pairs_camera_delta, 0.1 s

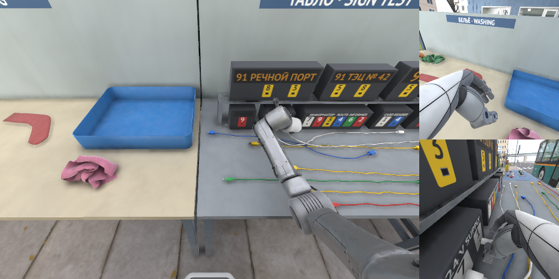R 372 -60 862, 0 15 99, 100 6 -1, 0, tips 18 42 122, 21 65 123, 7 49 67, -11 46 60. L -641 0 457, 49 24 84, 64 55 -53, 28, tips 15 -29 134, 25 -72 136, 6 -72 135, -11 -73 131. Base. Head 0 46. Camera 1435, 0 -69 -72

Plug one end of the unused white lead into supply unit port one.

R: position x=+0 y=-1 z=+1 grip=+1 thumb thumb_x=+3 thumb_y=+22 thumb_z=-11 index index_x=+2 index_y=-20 index_z=-10 middle middle_x=+0 middle_y=-1 middle_z=+1 ring ring_x=+0 ring_y=+0 ring_z=+0 | L: position x=+0 y=+0 z=+1 rotation rx=+0.0 ry=+0.0 rz=+0.0 grip=+1 thumb thumb_x=+0 thumb_y=+1 thumb_z=+0 index index_x=+0 index_y=+0 index_z=+0 middle middle_x=+0 middle_y=+0 middle_z=+0 | base forward=+0 left=+0 turn_left=+0.0
